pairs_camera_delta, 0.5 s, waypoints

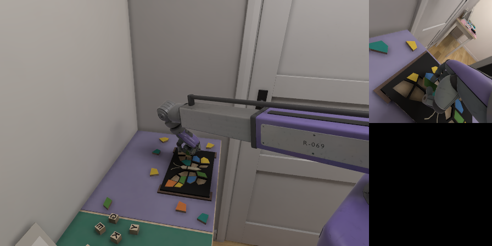R 14 137 1046, -15 86 48, 99 15 4, 0, tips 18 33 104, 18 62 104, 7 32 69, -7 29 64, -17 30 57. Base. Camera 650, 2 -88 -47

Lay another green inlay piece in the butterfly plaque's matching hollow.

position x=+5 y=+4 z=+11 rotation rx=-1.1 ry=+4.8 rz=+2.5 thumb thumb_x=+0 thumb_y=+6 thumb_z=-3 index index_x=+1 index_y=-6 index_z=-3 middle middle_x=+0 middle_y=+0 middle_z=+0 ring ring_x=+0 ring_y=-1 ring_z=+0 little little_x=+1 little_y=+0 little_z=+1 | base forward=+0 left=+0 turn_left=+0.0
